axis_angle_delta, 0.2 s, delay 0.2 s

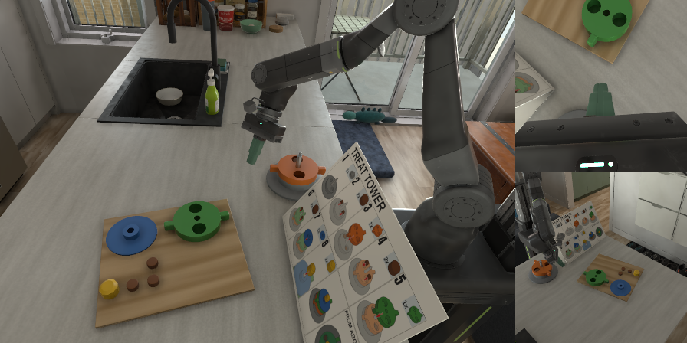R 547 -180 130, 29 38 -88, 78 -63 -2, 0. Base. Camera 559 536 697, -3 -76 -65, -100 0 5

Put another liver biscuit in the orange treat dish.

position: 7.1 7.4 -0.4; rotation: -0.55 0.50 -0.67 4.6; gripper: 3.8
base: 0.0 0.0 0.0
